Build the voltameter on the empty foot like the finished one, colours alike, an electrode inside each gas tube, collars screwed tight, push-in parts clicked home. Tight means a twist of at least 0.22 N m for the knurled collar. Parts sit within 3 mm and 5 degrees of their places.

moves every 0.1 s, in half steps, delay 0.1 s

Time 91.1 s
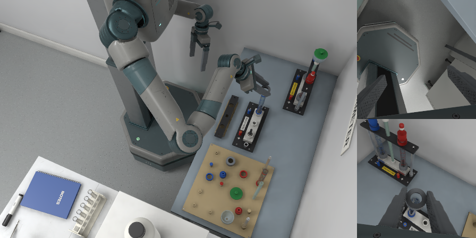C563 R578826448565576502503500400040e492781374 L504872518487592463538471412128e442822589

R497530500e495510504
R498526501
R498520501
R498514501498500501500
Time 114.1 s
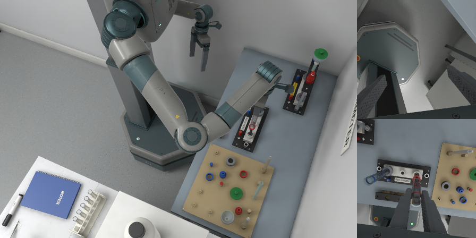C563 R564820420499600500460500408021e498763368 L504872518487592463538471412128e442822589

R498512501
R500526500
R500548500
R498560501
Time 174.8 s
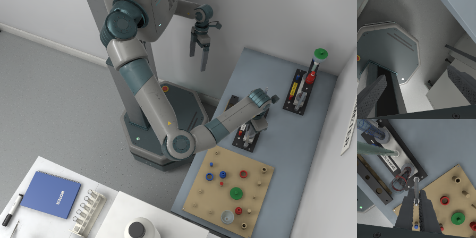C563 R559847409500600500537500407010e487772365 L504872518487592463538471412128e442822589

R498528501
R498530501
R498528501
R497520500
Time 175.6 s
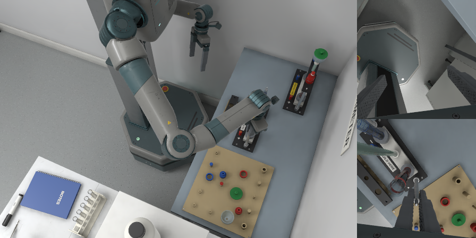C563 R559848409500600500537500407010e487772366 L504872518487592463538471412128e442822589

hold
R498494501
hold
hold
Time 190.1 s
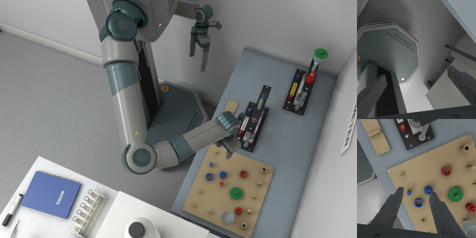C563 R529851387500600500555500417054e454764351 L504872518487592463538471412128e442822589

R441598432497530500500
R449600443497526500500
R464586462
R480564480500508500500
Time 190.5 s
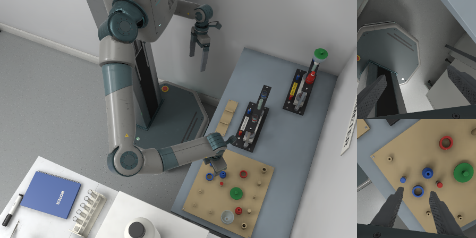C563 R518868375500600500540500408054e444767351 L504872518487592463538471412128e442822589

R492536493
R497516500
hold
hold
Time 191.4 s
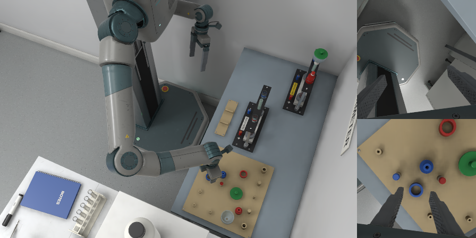C563 R516878372500600500536500407054e443771352 L504872518487592463538471412128e442822589

R498538504
R500532503e510512507
R500518503
hold
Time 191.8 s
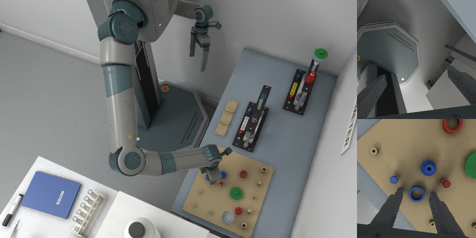C563 R516885372500600500536500407054e445774354 L504872518487592463538471412128e442822589

R501500502
hold
R498498501499500498460
R498498501499500498460
R498498501500500500460
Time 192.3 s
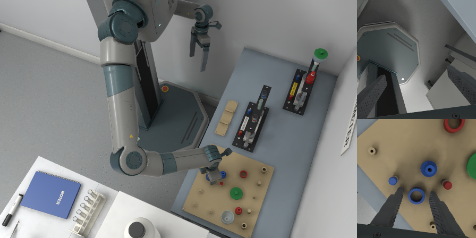C563 R516886372500600500536500407054e445775354 L504872518487592463538471412128e442822589

R500498503500500500490
R500498503500500500490
R500498503500500500490
hold
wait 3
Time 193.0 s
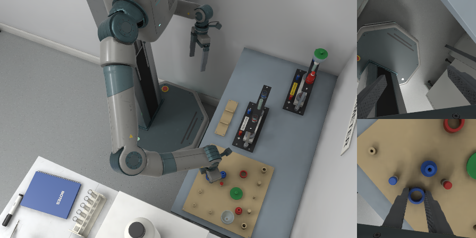C563 R516886372501600500536500407033e445775354 L504872518487592463538471412128e442822589

R500480503
R501460504
R508426514500502500500
R518400527500506500500
R530386545500514500500
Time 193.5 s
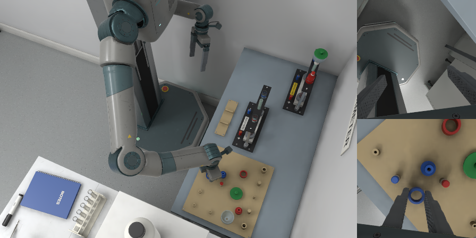C563 R516881373501600500536500407033e444772353 L504872518487592463538471412128e442822589

R539388561500522500500
R545394576500526503500
R553402586501528502500e561492504
R552408594500526500500
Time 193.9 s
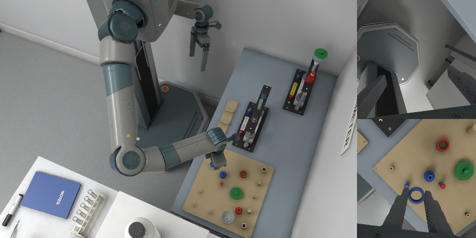C563 R522862382501600500526499403033e447768351 L504872518487592463538471412128e442822589

R552414598500524500500
R549418604500524500500
R550424608500524500500
R549428611500524500500
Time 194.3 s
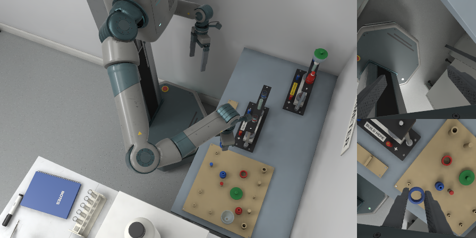C563 R532847398501600500511499401033e460768354 L504872518487592464538471412128e442822589

R551430612500522500500
R551434612501522502500
R553438613500524500500e614504557
R559442613500526500500e617500564
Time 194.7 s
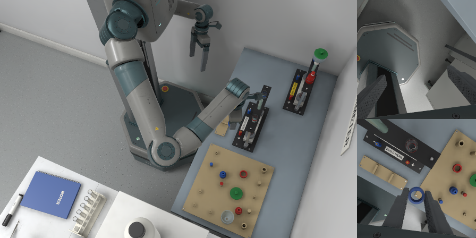C563 R541835417501600499497499400033e478771360 L504872518487592463538471412128e442822589

R563444613500526500500e619490570
R576446606500528500500e619470570
R586452596500528500500e614462574
R601460579502532499500
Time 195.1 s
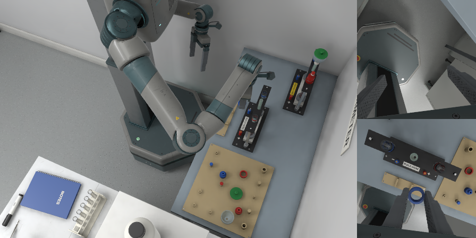C563 R552826435500600499481499402033e498769372 L504872518487592463538471412128e442822589

R607472564502534499500
R597490542502528499500
R577506525500516497500
R544524509
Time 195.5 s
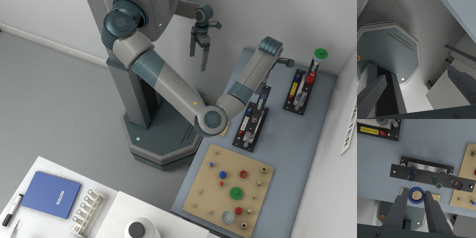C563 R570821447499600500463499407033e515765385 L504872518487592463538471412128e442822589

R520534503500502497500
R503528500
hold
hold
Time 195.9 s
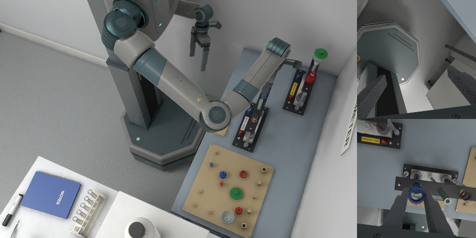C563 R576825448500600500460500408033e517767388 L504872518487592463538471412128e442822589

hold
hold
R497510500
R497522500
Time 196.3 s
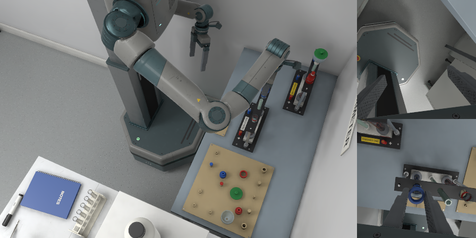C563 R576826448500600500460500408033e517767388 L504872518487592463538471412128e442822589

R497528500
R497530500
R498538501
R498546501
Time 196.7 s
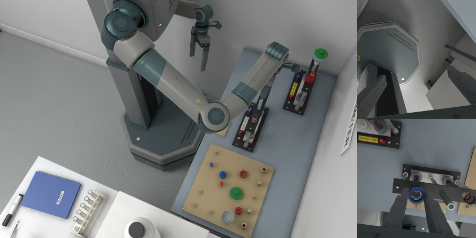C563 R576831448500600500460500408033e516769389 L504872518487592463538471412128e442822589

R498544501
R498532501499500498500
R497518500
R497506500
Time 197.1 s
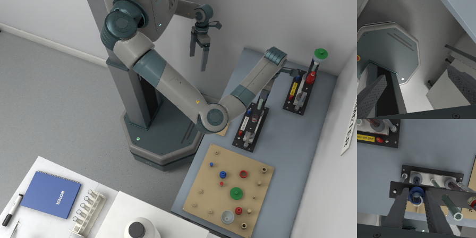C563 R576838448501600499460500408033e515773390 L504872518487592463538471412128e442822589

hold
hold
R498500501500500500517
hold
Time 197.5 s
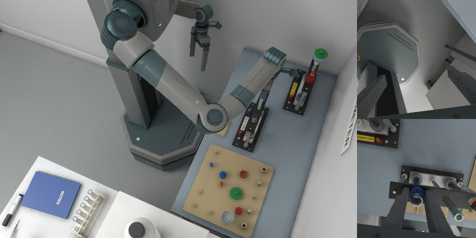C563 R576838448501600499460500408038e514774390 L504872518487592463538471412128e442822589

hold
hold
R497488500
R497472500
R496450501e511468492
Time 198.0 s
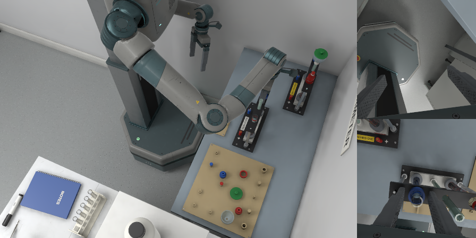C563 R576838448501600499460500408050e514774390 L504872518487592463538471412128e442822589

R492428503e514462492
R478410504e509460486
R454404502e501456474
R433414491501500502486e486450455
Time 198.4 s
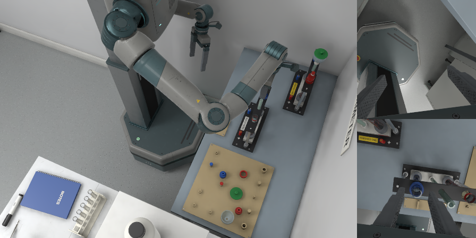C563 R575828448501600499460500408050e516768388 L504872518487592463538471412128e442822589

R419438469e469442436
R416472443e448450422
R417504418e426470416
R423532403
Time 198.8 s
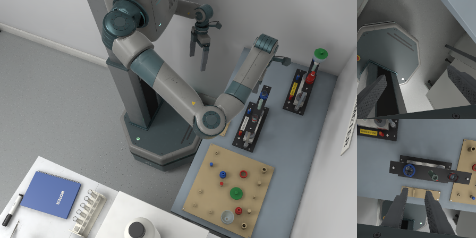C563 R563816444501600499460500408036e511759378 L504872518487592463538471412128e442822589

R433552395
R441566394
R450572395498500501500
R455576396
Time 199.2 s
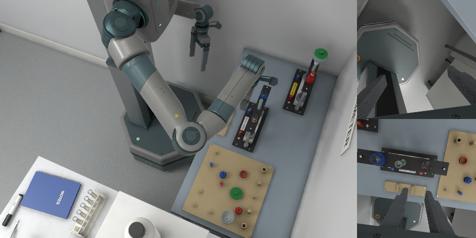C563 R551824427501600500460500408036e494760364 L504872518487592463538471412128e442822589

R460580398
R461584399
R462586401
R463588402
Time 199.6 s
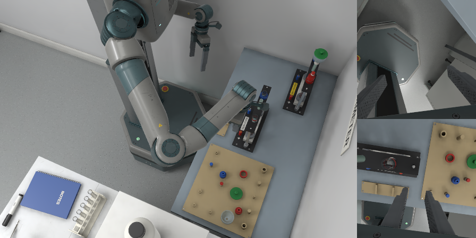C563 R544838409500600500460500408036e477764357 L504872518487592463538471412128e442822589

R464590404
R466592405
R467594407
R468594411
